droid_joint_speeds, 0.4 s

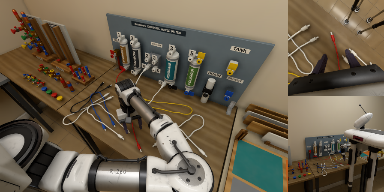R joints 68 92 -94 134 92 -99 -165, 552 -45 91, -14 -17 -97, -78 63 0, 58. Torso joints 664. Base. Camera 294 -296 684, 57 39 -72, 54 -84 -4

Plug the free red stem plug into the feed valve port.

[-0.12, 0.30, -0.39, -0.06, 0.11, 0.00, -0.01, 0.48, 0.002, 0.000, 0.000, 0.000]
